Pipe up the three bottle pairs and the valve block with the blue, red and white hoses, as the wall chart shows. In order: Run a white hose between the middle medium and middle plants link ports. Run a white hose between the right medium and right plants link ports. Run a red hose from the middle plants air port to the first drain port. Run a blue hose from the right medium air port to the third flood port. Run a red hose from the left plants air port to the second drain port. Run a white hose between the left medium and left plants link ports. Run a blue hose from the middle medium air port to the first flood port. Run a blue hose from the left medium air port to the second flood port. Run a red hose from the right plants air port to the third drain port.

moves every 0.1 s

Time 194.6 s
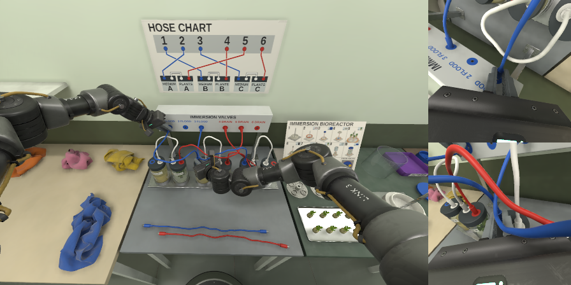C545 R477651374451538578585500553012e570593323 L441627401544581538412547501012e388552319 E500545

R500509500 L500501509
L500501507501499500500
hold
hold
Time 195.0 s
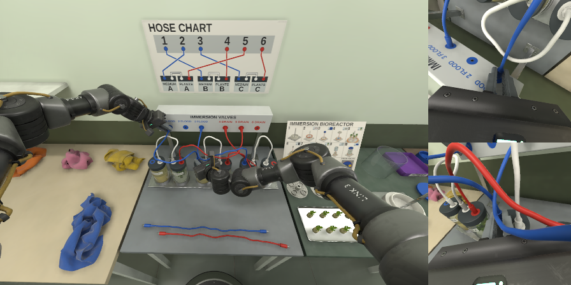C545 R477651374451538579585500553012e570593323 L441627402544581538412547501012e389552320 E500545

R500511500496499498500 L500501511502499500500
R500517500 L500501516503498500500
R500523500495499497500 L500501522504498500500
R500528500494500497500 L500501527505497500500
